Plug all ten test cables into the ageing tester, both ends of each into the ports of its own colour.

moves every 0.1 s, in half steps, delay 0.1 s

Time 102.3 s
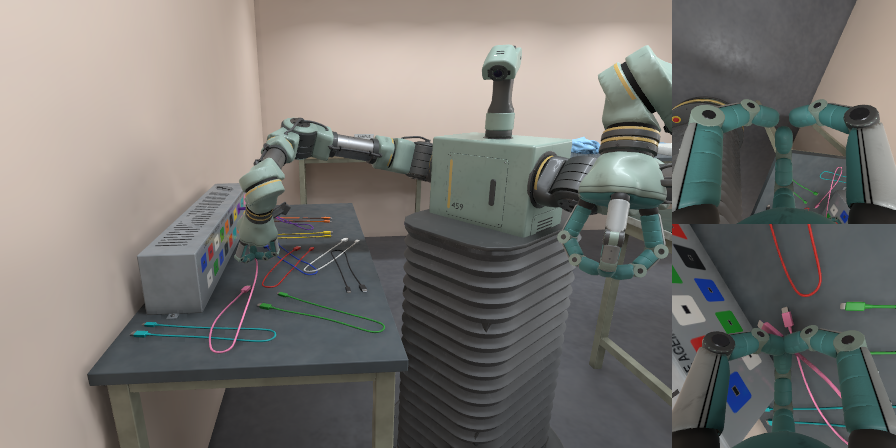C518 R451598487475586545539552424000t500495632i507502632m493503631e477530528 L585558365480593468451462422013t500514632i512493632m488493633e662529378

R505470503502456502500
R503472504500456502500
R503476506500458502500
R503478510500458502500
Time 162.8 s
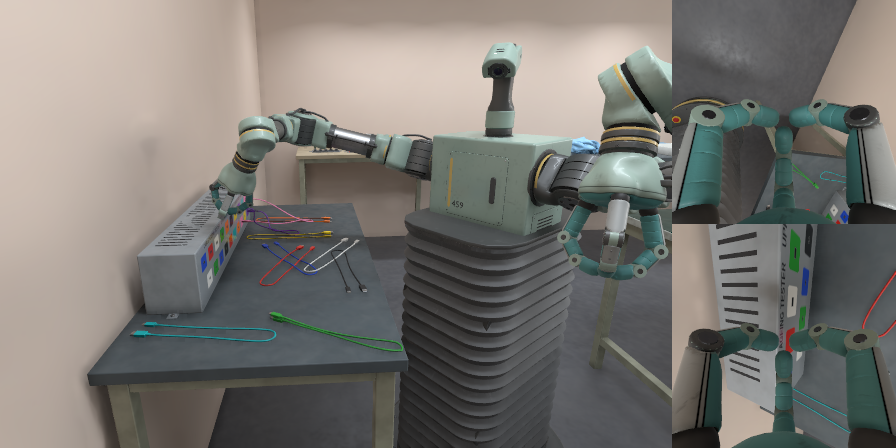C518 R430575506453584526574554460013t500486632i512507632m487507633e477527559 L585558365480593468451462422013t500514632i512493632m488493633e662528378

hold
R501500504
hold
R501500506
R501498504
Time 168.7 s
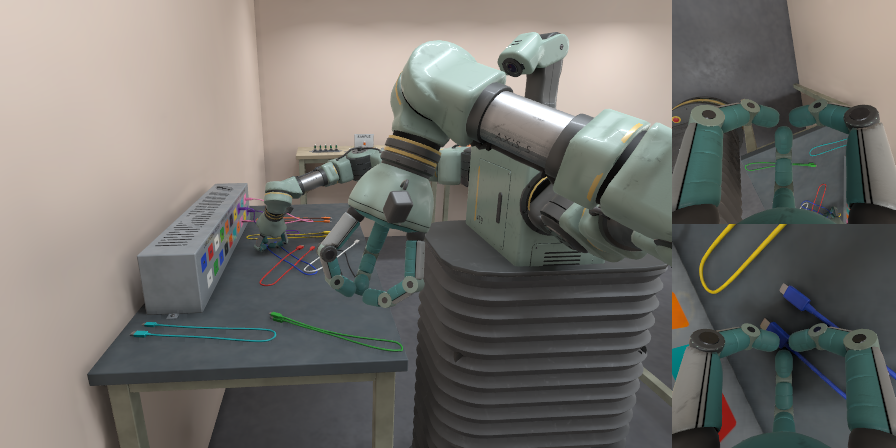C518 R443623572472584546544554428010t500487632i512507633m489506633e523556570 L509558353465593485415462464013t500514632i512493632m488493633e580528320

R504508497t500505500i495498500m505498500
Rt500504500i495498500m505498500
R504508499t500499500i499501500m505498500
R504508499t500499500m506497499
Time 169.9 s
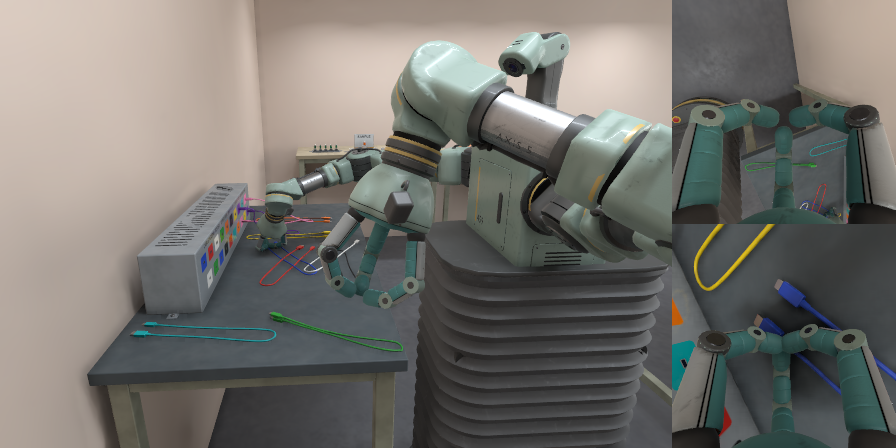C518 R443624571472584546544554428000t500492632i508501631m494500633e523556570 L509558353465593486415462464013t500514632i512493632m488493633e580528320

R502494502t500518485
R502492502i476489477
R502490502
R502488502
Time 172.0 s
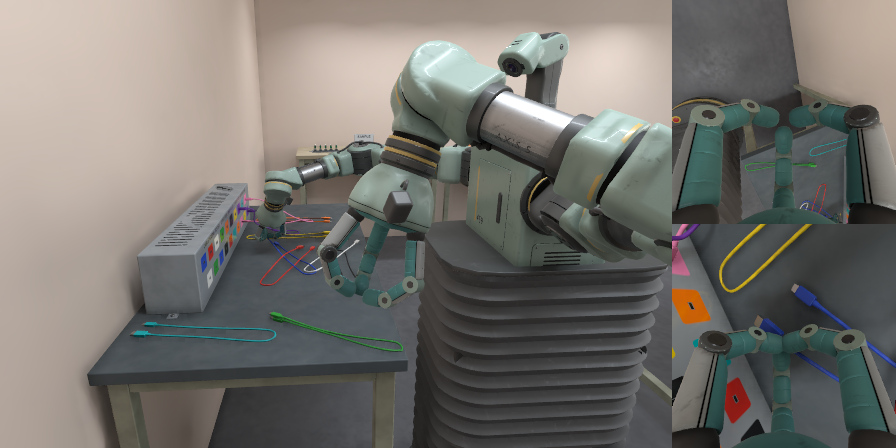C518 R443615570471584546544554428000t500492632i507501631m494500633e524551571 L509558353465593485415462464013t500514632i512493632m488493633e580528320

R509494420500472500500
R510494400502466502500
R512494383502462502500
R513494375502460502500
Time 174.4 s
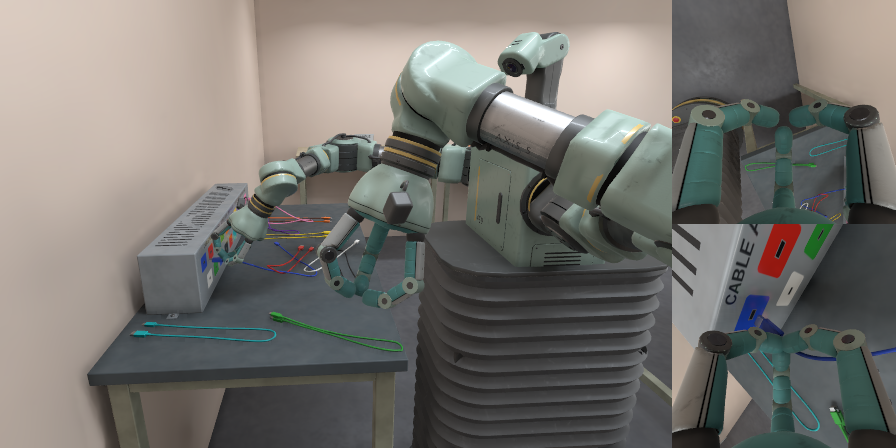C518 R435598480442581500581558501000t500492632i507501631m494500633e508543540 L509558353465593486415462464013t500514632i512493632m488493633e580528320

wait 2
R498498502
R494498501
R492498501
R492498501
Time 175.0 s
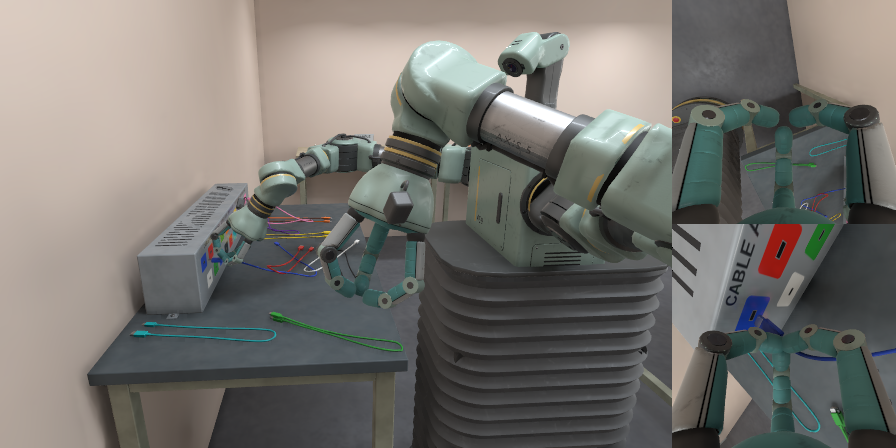C518 R434598480442581500581558501000t500492632i507501631m494500633e508543539 L509558353465593486415462464013t500514632i512493632m488493633e580528320

R494500501
R496502499
R495506497
R495506497
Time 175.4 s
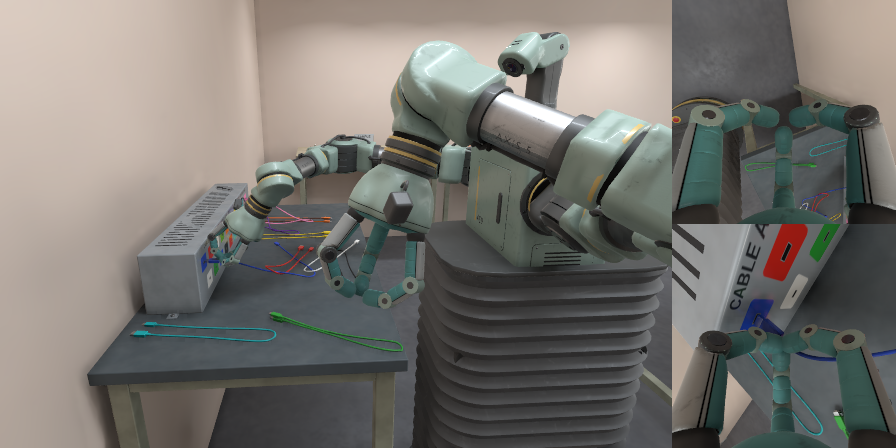C518 R433598480442581500581558501000t500492632i507501631m494500633e507544538 L509558353465593486415462464013t500514632i512493632m488493633e580528320

R496504499
R496500501
R494496501
R492496503
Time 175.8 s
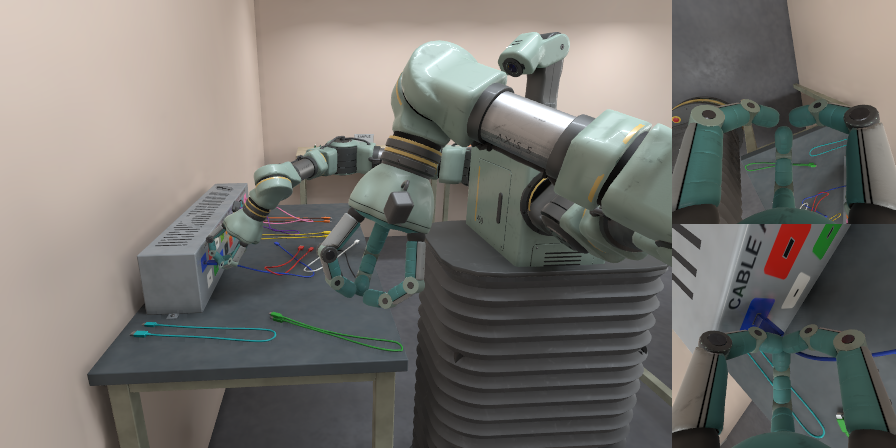C518 R432599479442581500581558501000t500492632i507502631m494500633e507545537 L509558353465593486415462464013t500514632i512493632m488493633e580528320

R490494503
R489494506
R484494504
R478496505
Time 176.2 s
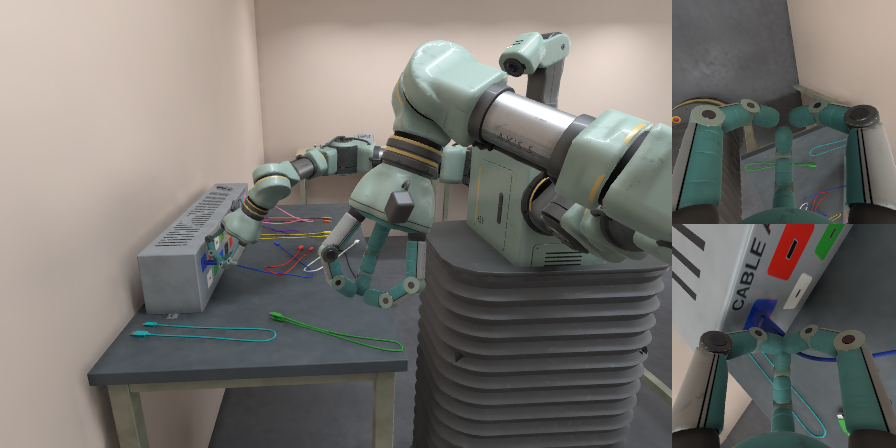C518 R432599479442581499581558501000t500493632i507502631m494501633e507545536 L509558353465593486415462464013t500514632i512493632m488493633e580528320

R474498504m526487472
R471498506500500502500
R469496506
R468492504m526486473
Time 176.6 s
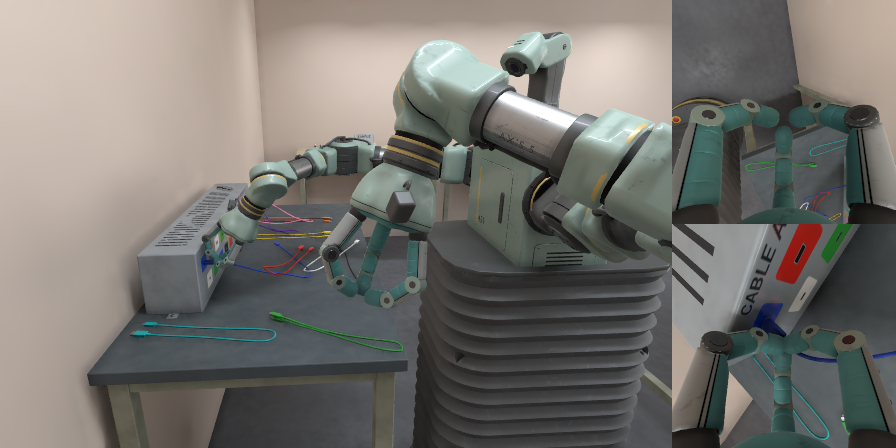C518 R430599479442582499582558501000t500494632i507503631m494502633e507545535 L510558353465593486415462464013t500514632i512493632m488493633e580528320

R468496504
R471500506
R478502505
R489500506t500515486
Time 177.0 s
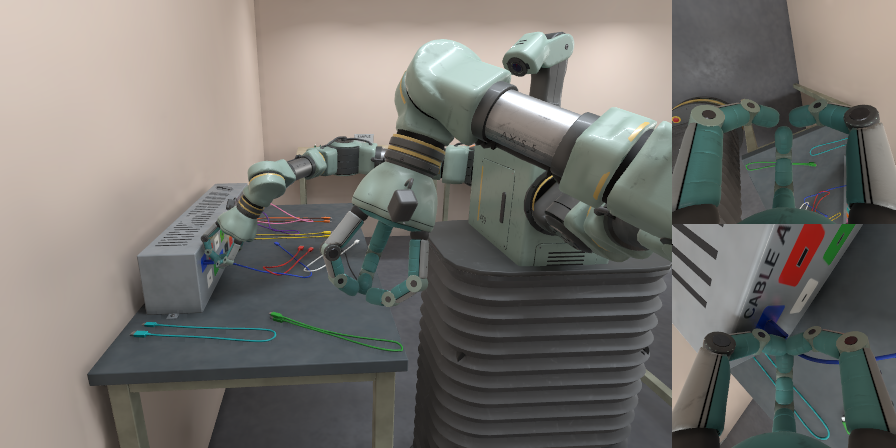C518 R429598479443582499582557502000t500496631i507505631m494504632e507545534 L510557353465593486415462464013t500514632i512493632m488493633e580528320

R497500505
R501500504
R503500504t500515485
Ri476486477
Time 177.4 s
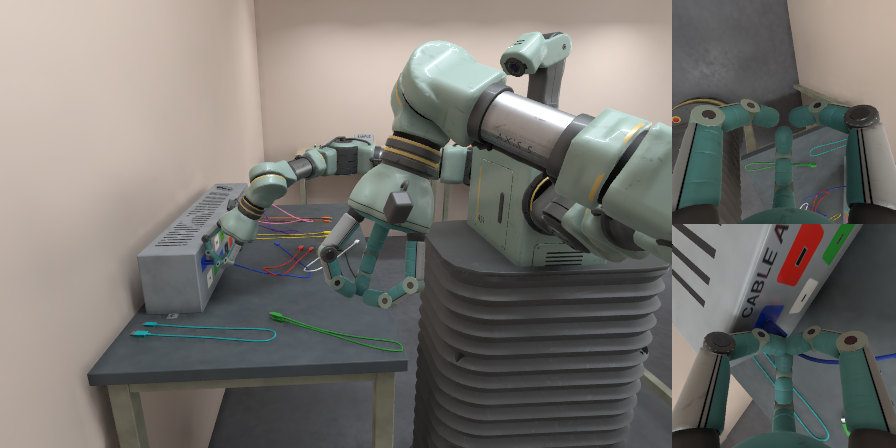C518 R430598479442581499581558502000t500495632i507504631m494503633e507545536 L509558353465593486415462464013t500514632i512493632m488493633e580528320

hold
R498498502
hold
Rm526486473
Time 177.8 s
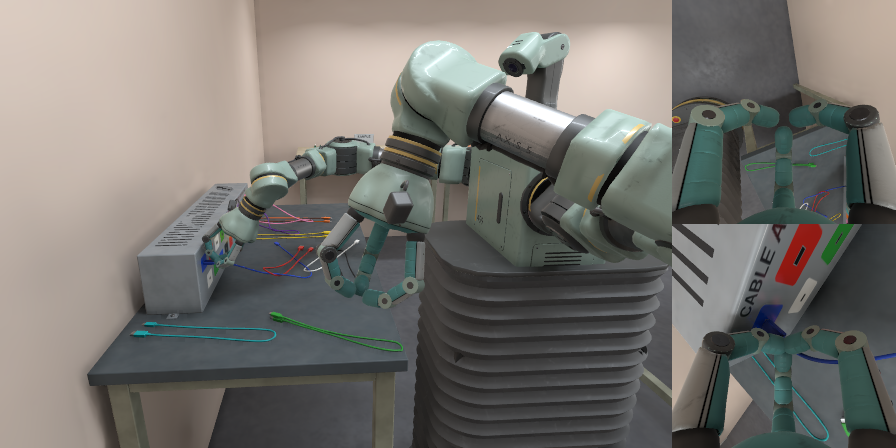C518 R430599479441581499581559502000t500494632i507504631m494502633e507545536 L509558353465593486415462464013t500514632i512493632m488493633e580528320

R503500504t500510489i482490484m519490481
R506502503t500498497i496498496m504499494
R508502503t500490501i506504501m493506499
R512500502t500490501i508506502m491508500
R517498504i509507503m490508501
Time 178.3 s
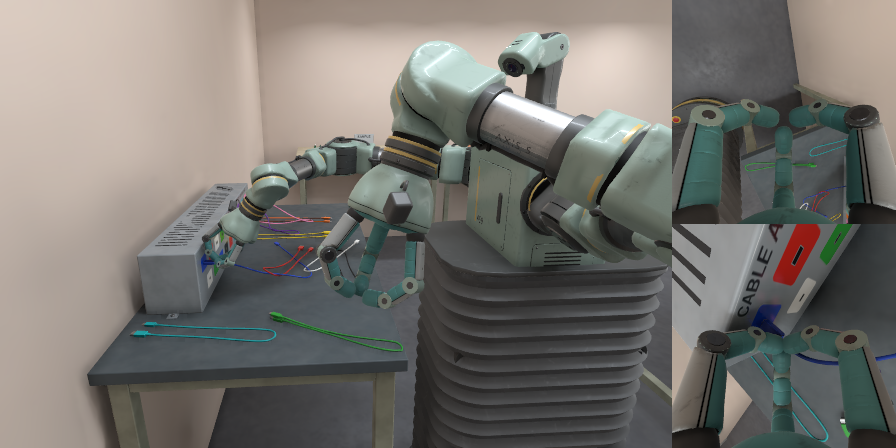C518 R430599479441581499581559502004t500489632i509504631m492504631e507545537 L509558353465593486415462464013t500514632i512493632m488493633e580528320

R519494503i505504501m495504501
R517488504t500499500m499501500
R517480504
R523466509i499500500
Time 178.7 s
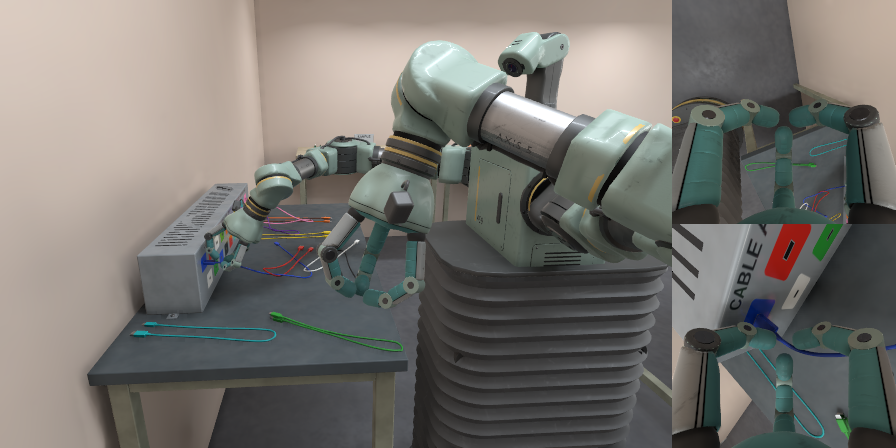C518 R433599479441581499581559502019t500483633i515509633m485509632e507544538 L509558353465593486415462464013t500514632i512493632m488493633e580528320

R533458518m500499500
R539456545500506500500
R539462575500512500500t500503500i498498500m502498500
R533474605500522498500t500505497i494496496m506497496
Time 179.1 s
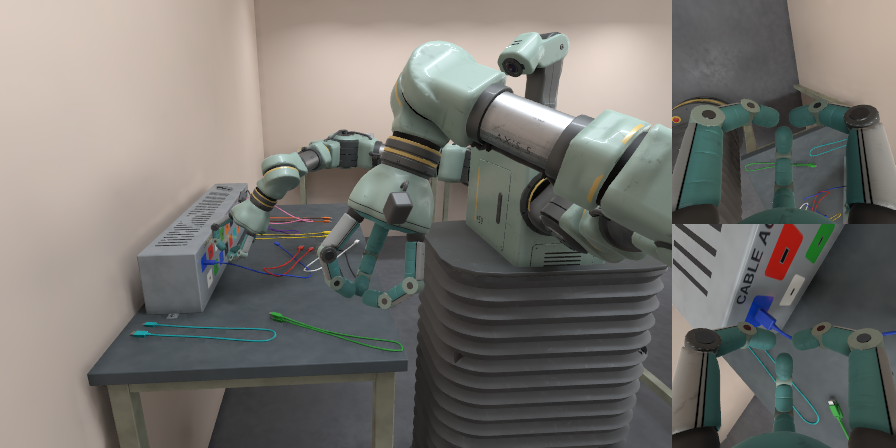C518 R437593482441581500581559501018t500483633i515509633m485509632e509540542 L509558353465593486415462464013t500514632i512493632m488493633e580528320

R529486619500530498500t500502500i498498500m502499500
R522494626500536498500t500505497i493496496m507496496
R520498628500536498500t500499501i501501502m498501502
R518500629500538498500t500499501m499501502
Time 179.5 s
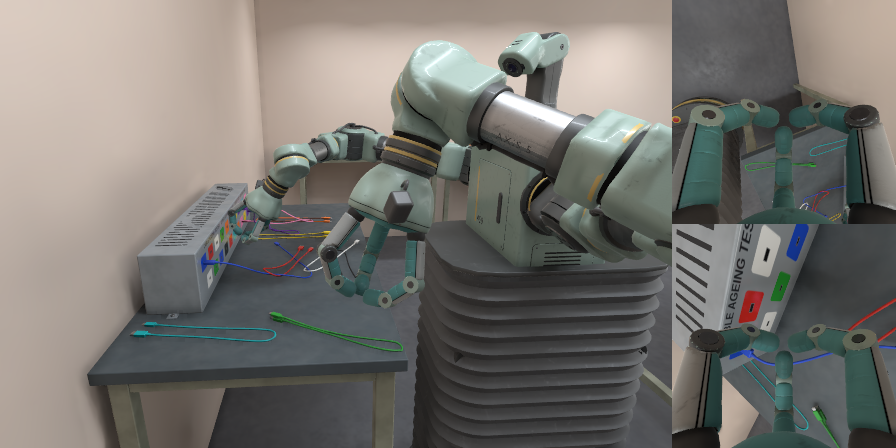C518 R442590504443581510580558486007t500488631i510506630m490506630e516537558 L509558353465593486415462464013t500514632i512493632m488493633e580528320

R520500630500538498500
R518500629500538498500i502501501
R518500629498538498500
R518502629498538498500e537500549
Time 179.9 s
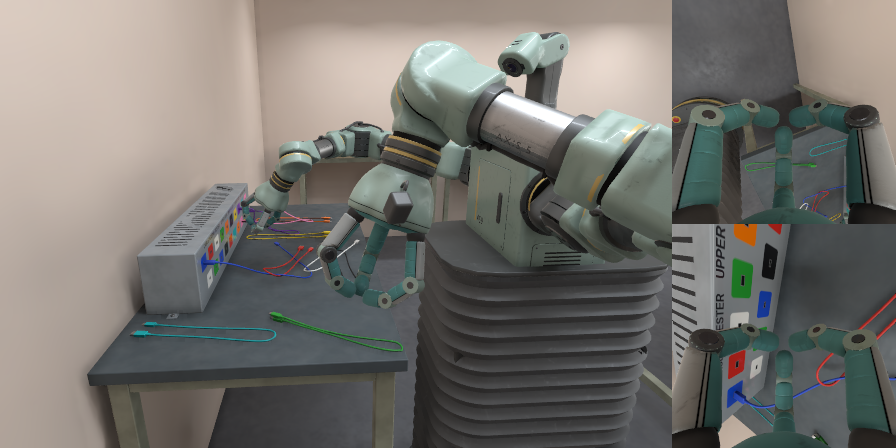C518 R445590523447582521576557470012t500486632i512507632m488507633e521537566 L509558353465593486415462464013t500514632i512493632m488493633e580528320

R518502631500538498500e537498545
R518500631500536498500e534496540
R518502629500536498500e534502538
R518510627498538498500
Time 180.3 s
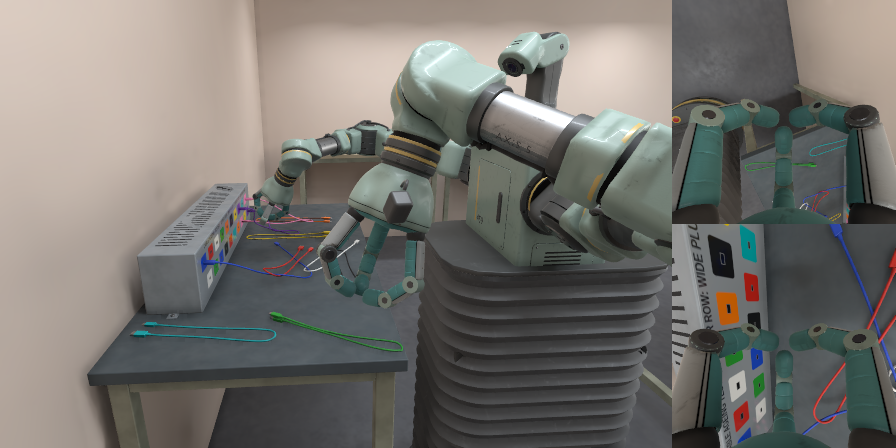C518 R448591546453583531569556454012t500486632i512507633m488507633e528537575 L509558353465593486415462464013t500514632i512493632m488493633e580528320

R517526621498538498500
R515552605500538498500
R513578581500536498500
R509590551500538498500
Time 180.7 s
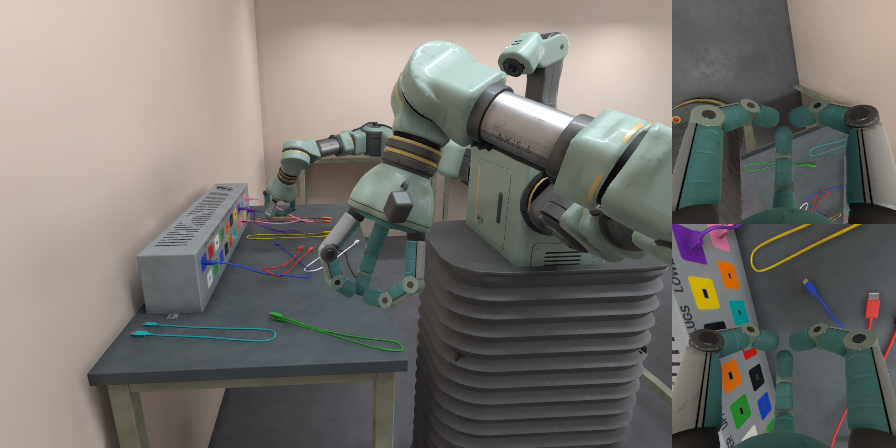C518 R451597569464584540556554437012t500486632i512507633m488507633e533541581 L509558353465593485415462464013t500514632i512493632m488493633e580528320

R504590526500536500500
R501576508500528500500
R502562502500518500500
R502536500
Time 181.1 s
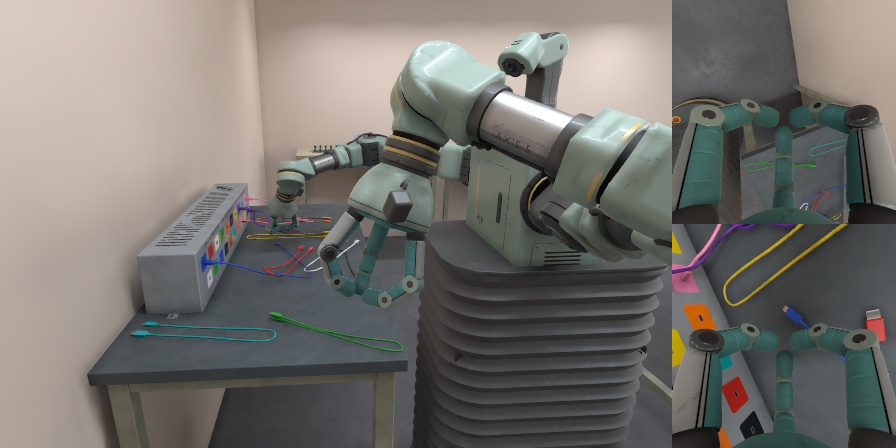C518 R452612574473584547543554427012t500486632i512507633m488507633e530548578 L509558353465593485415462464013t500514632i512493632m488493633e580528320

hold
hold
hold
hold
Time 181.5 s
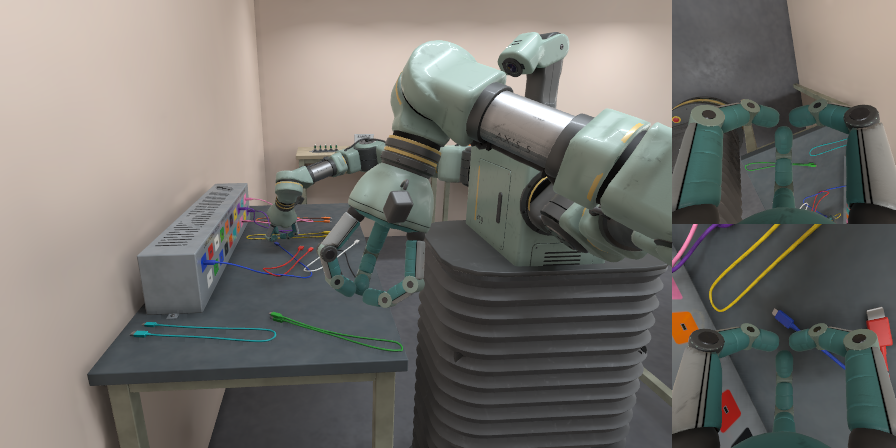C518 R452616574474584547541554426012t500486632i512507633m488507633e529550577 L509558353465593485415462464013t500514632i512493632m488493633e580528320

R501508510496498499500
R500520518494496497500
R499532524494494497500
R499534520494492497500
R502532512
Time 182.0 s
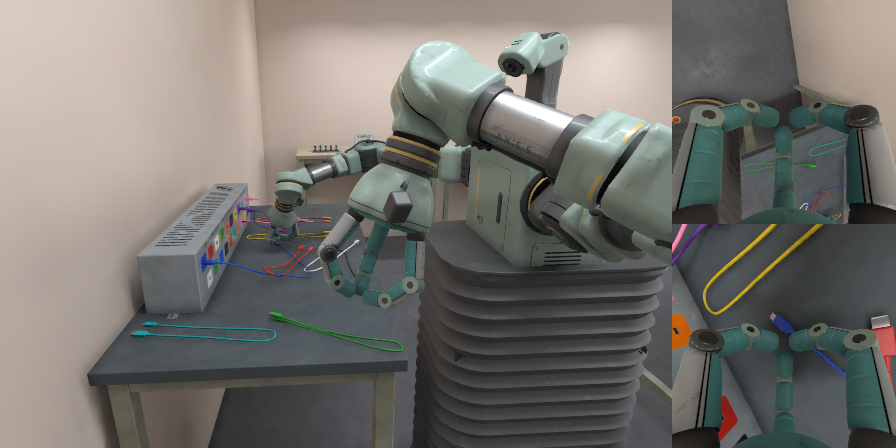C518 R452619576474586544543551426012t500486632i512507633m488507633e530551578 L509558353465593486415462464013t500514632i512493632m488493633e580528320

R503524506t500504500i496498500m504498500
R504518499t500505500i496497500m504497500
R502510498t500505500i496497500m504497500
Rt500505500i496498500m504497500
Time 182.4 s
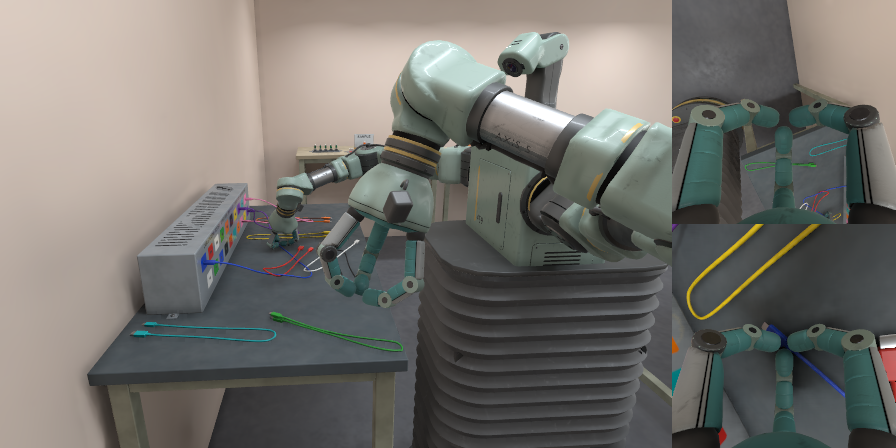C518 R452624577474587542546549426005t500489632i510505633m491505633e531554578 L509558353465593485415462464013t500514632i512493632m488493633e580528320

R504506499t500504500i498500500m504498500
R504506499t500505500i499501500m500501500
R504508499t500503498i494498496m505498496
Rt500510492i485492487m514492487
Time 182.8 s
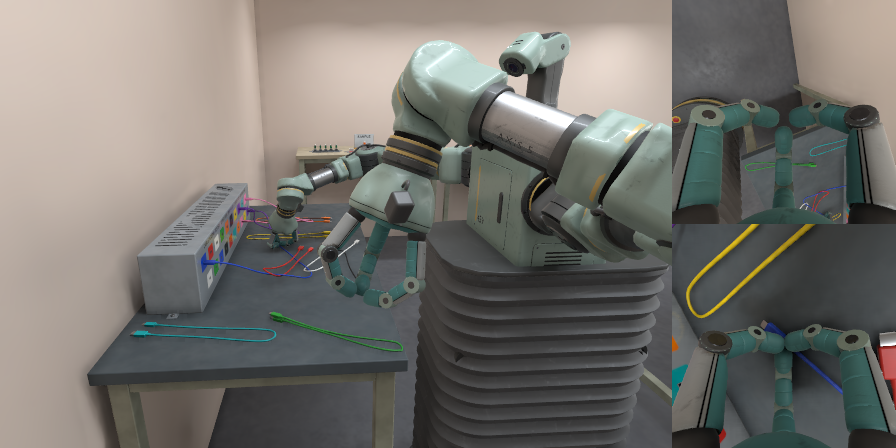C518 R452624577473587542545550426002t500492633i509504633m492504634e530555578 L509558353465593486415462464013t500514632i512493632m488493633e580528320

Rt500516487i477488478m522487478
Rt500517486i477488476m523487476
hold
R502502502
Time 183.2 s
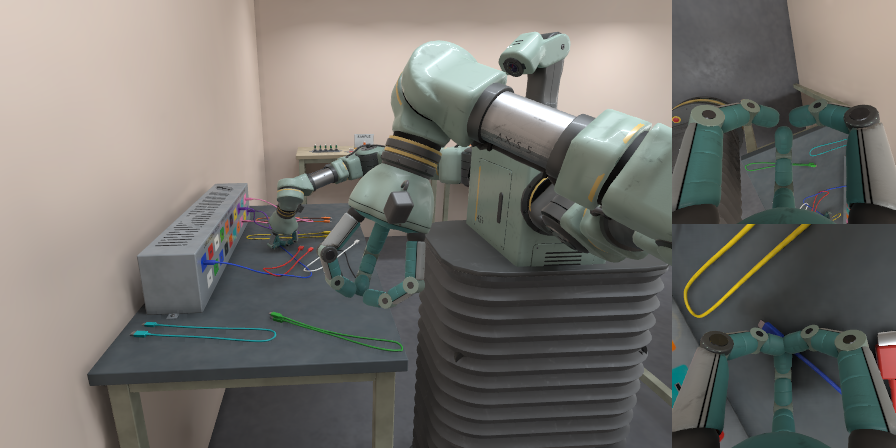C518 R452624577474587542546549426000t500494631i507502631m493503631e530555578 L509558353465593486415462464013t500514632i512493632m488493633e580528320

R502498502
R502496502
hold
R502494502i476488476
R502492502
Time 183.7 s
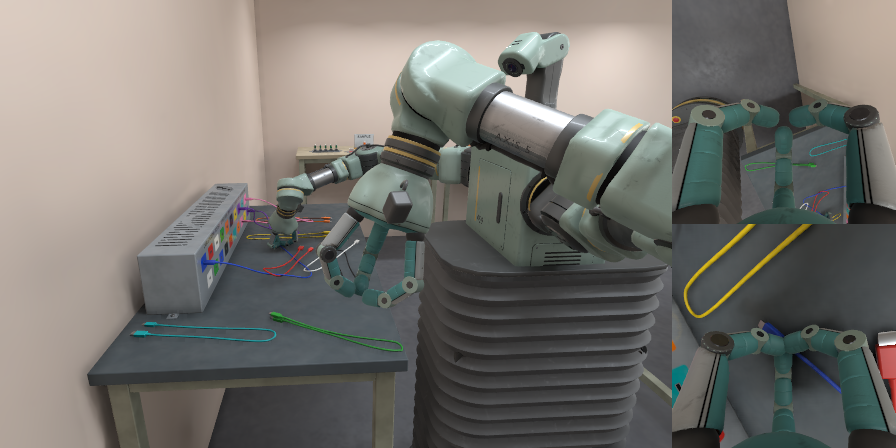C518 R452624577474587542546549426000t500494631i507503632m493503631e531554578 L509558353465593485415462464013t500514632i512493632m488493633e580528320

R502490500
R502488500m524487476
R502480500
R502474500
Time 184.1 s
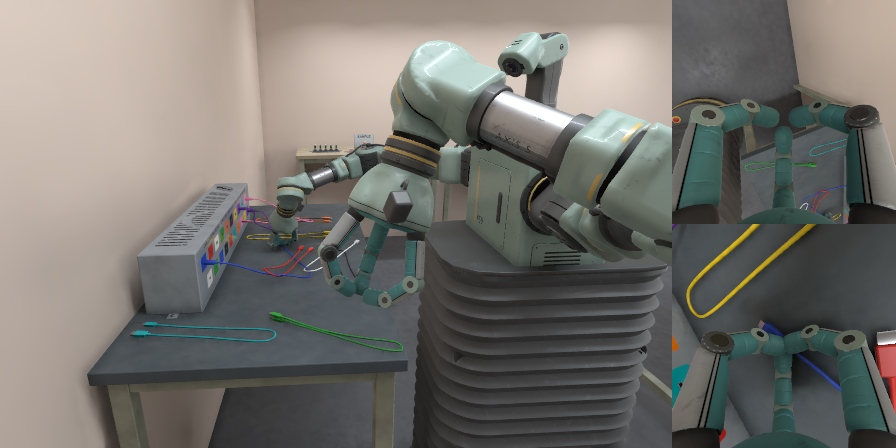C518 R452623577474587542546549426000t500494631i507502632m493503632e531554579 L509558353465593485415462464013t500514632i512493632m488493633e580528320

R502466500t500517486
R502464500
R502468502t500517485
R502474500
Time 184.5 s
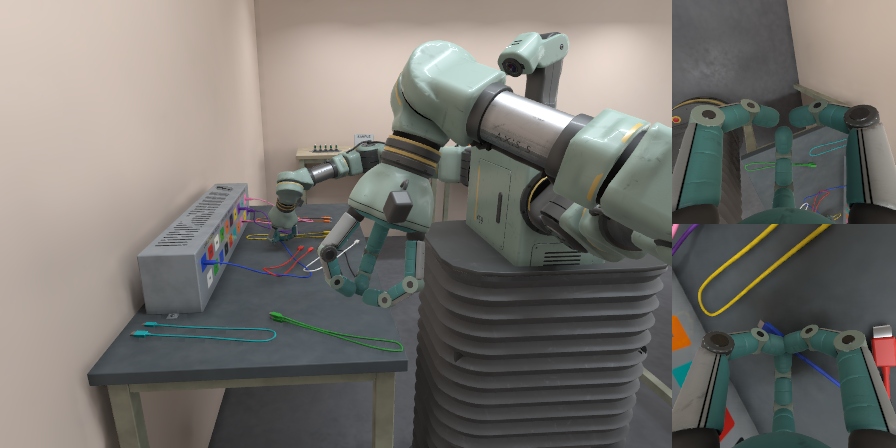C518 R452618577474587542546549426000t500494632i507502632m494503632e531551579 L509558353465593485415462464013t500514632i512493632m488493633e580528320

Rm524487475
R502490500
hold
hold
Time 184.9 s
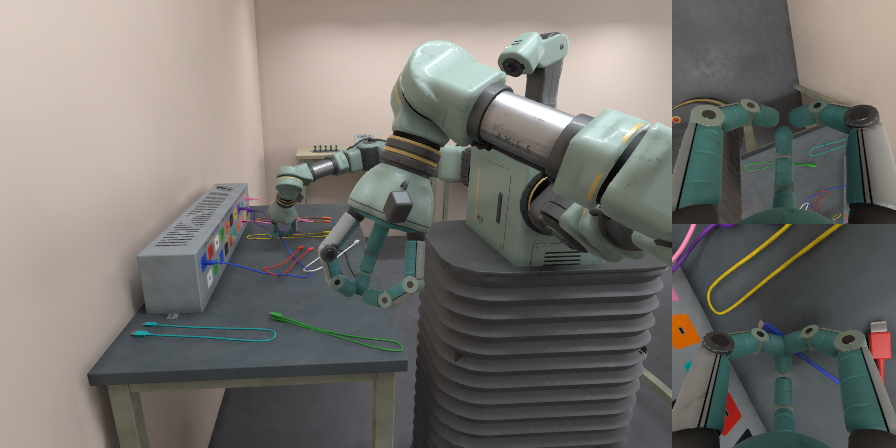C518 R452615577474587542546549426000t500494632i507502632m494503632e531550579 L509558353465593485415462464013t500514632i512493632m488493633e580528320

hold
R498496486500492500500
R494494469500480500500
R489492451502468502500
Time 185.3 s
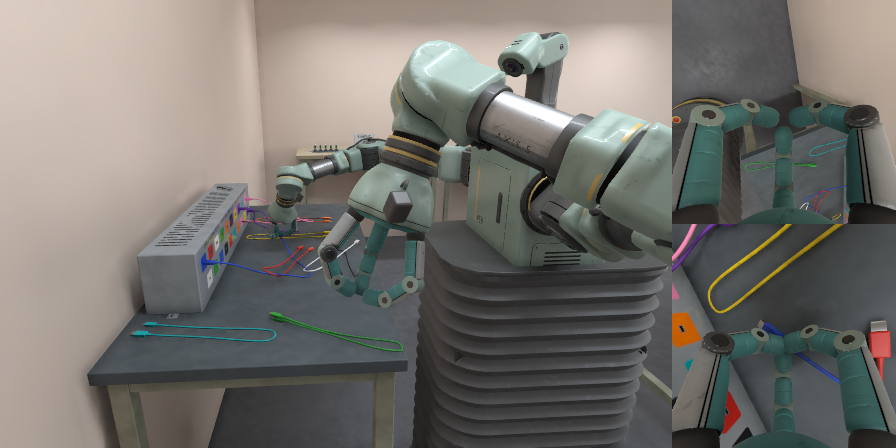C518 R452615576473587541547549427000t500494632i507502632m494503632e531550579 L509558353465593485415462464013t500514632i512493632m488493633e580528320

R490492441502460502500
R489492433502456502500
R488492427502454502500
R487492423503452504500
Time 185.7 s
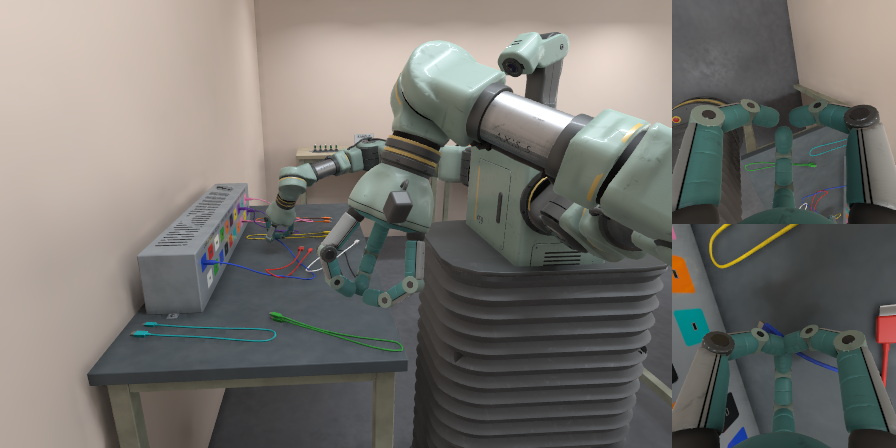C518 R449614564462586534564551443000t500494632i507502632m494503632e531550579 L509558353465593485415462464013t500514632i512493632m488493633e580528320

R487492419503452504500
R487492419501454504500
R485494419500454502500e484498484
R485494421500454502500
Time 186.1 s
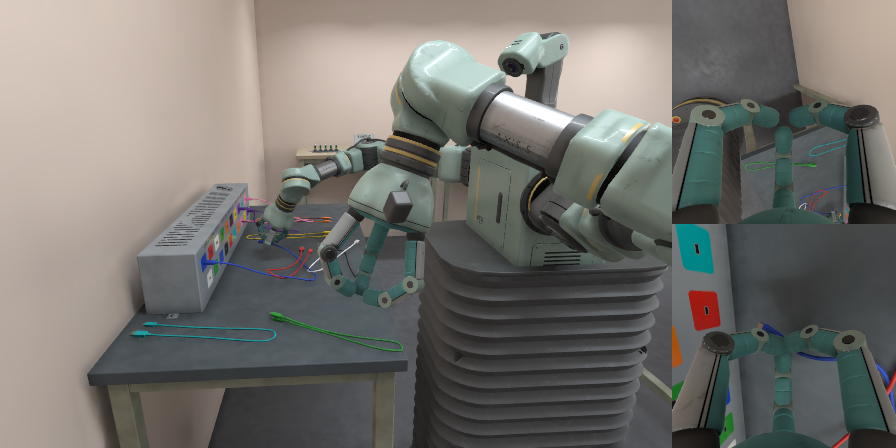C518 R446613550453585523577553463000t500494632i507502632m494503632e529550577 L509558353465593485415462464013t500514632i512493632m488493633e580528320

R485494421503454504500
R485492421501454504500
R485494421501454504500
R482494430501454504500
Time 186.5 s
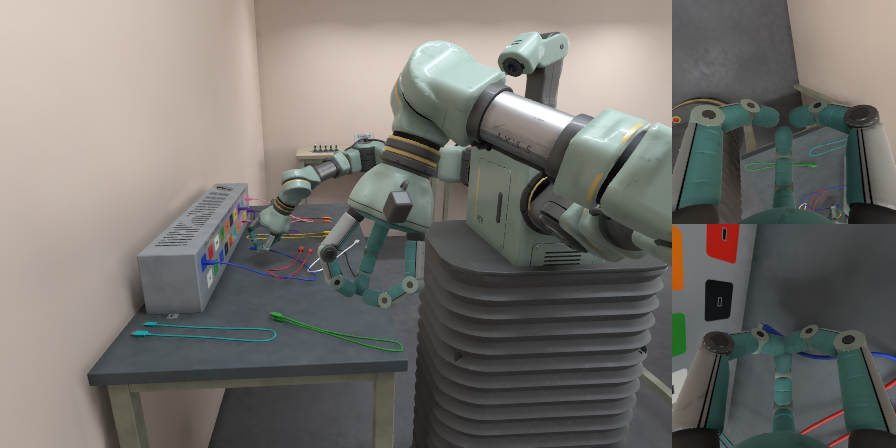C518 R442612536447584510583554486000t500494632i507502632m494503632e527550575 L509558353465593485415462464013t500514632i512493632m488493633e580528320

R479496436501456504500
R465498450500466502500
R455500464498478502500
R453500478
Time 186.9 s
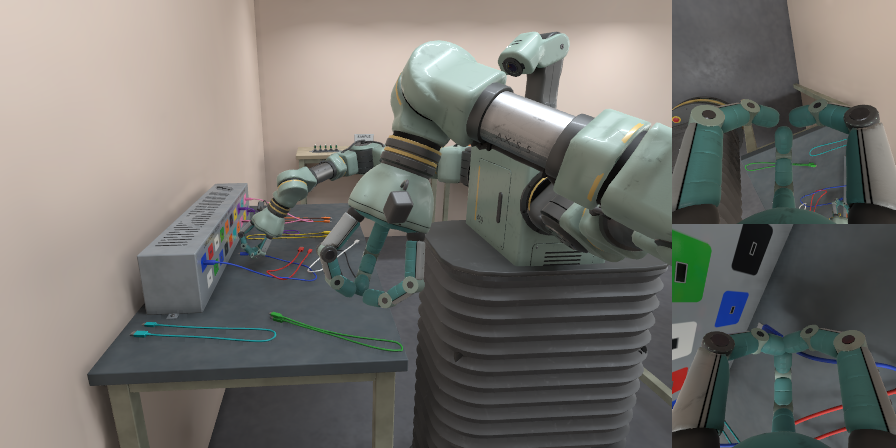C518 R437612526444583499583556504000t500494632i507502632m494503632e523551570 L509558353465593485415462464013t500514632i512493632m488493633e580528320

R460498489
R475496495
hold
hold
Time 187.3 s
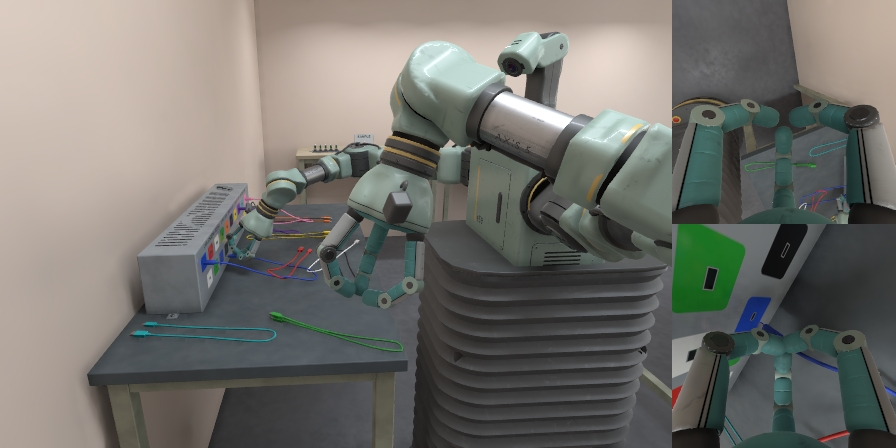C518 R431613524444583497583556505000t500494632i507502632m494503632e521552567 L509558353465593486415462464013t500514632i512493632m488493633e580528320

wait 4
R502498502
hold
R499498504
R495498505
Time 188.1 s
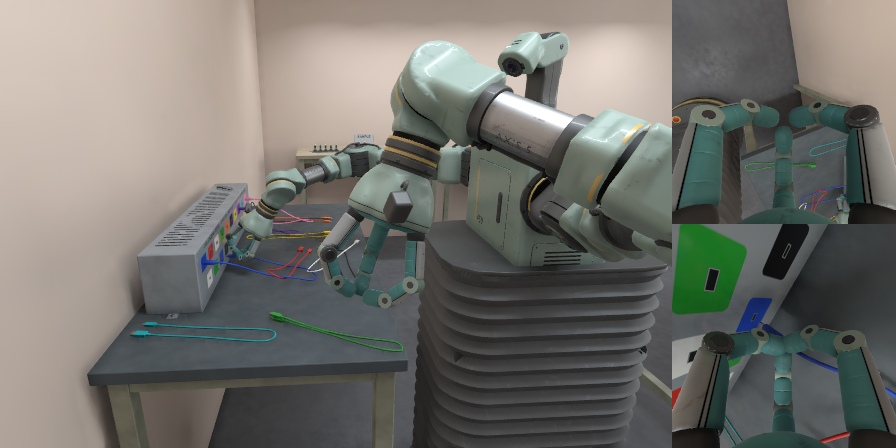C518 R431613524444583497583556505000t500494632i507502632m494503632e521552567 L509558353465593486415462464013t500514632i512493632m488493633e580528320

R492498503
R494498503
R494498503
R494500503
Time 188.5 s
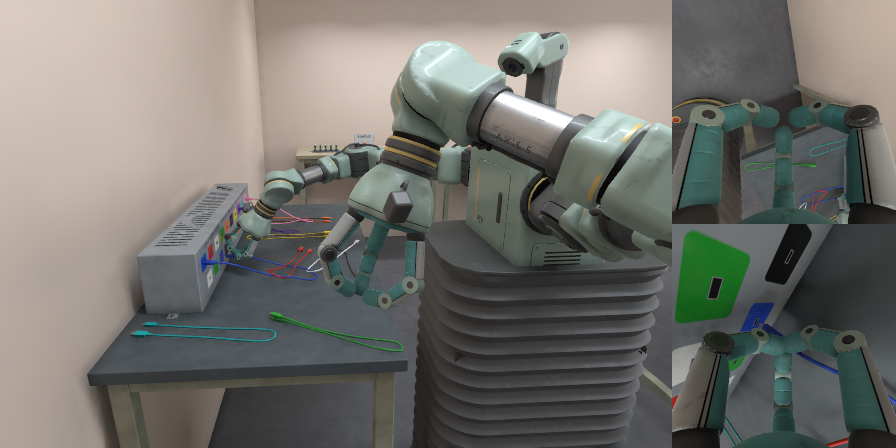C518 R430613525444583497583556505000t500494632i507503632m494502632e520553566 L509558353465593486415462464013t500514632i512493632m488493633e580528320

R494502501
R495504497
R497504494
R497504494
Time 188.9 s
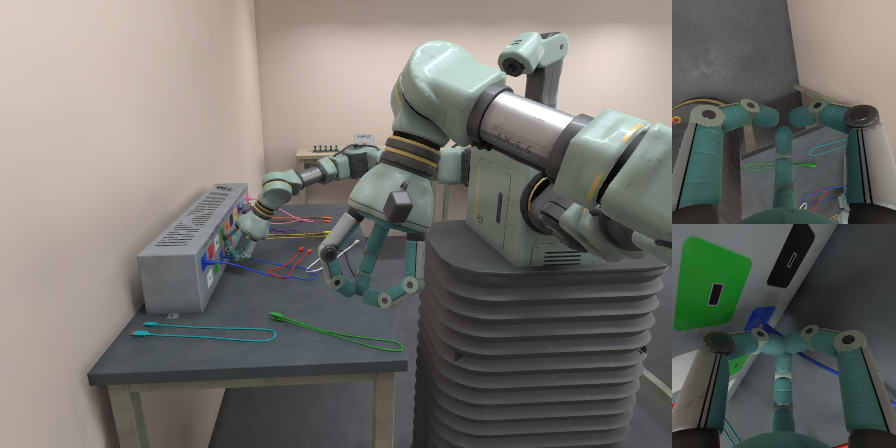C518 R428614524444583497583556505000t500494632i507503632m494502632e520553565 L509558353465593485415462464013t500514632i512493632m488493633e580528320

R498502498
R494500501
R492494501
R490490499
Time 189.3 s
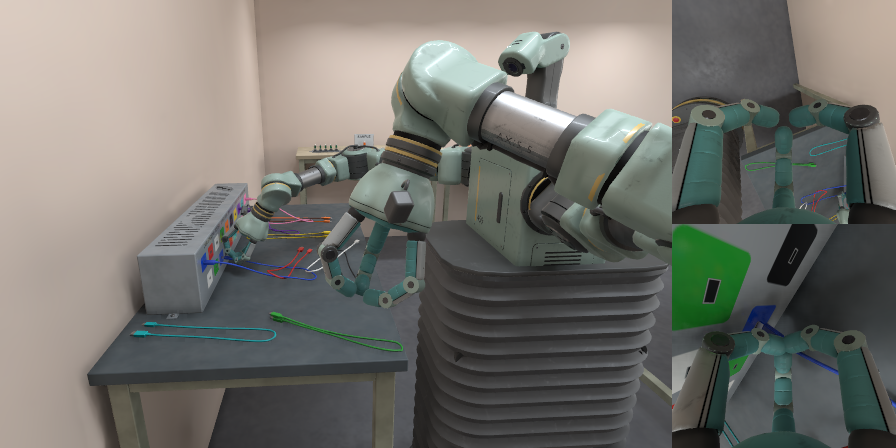C518 R428615524444583497583556505000t500495631i507503632m494503632e519554564 L509558353465593486415462464013t500514632i512493632m488493633e580528320

R488486500
R486486498500500502500
R482488499501500506500
R477490497499500510500i475486475
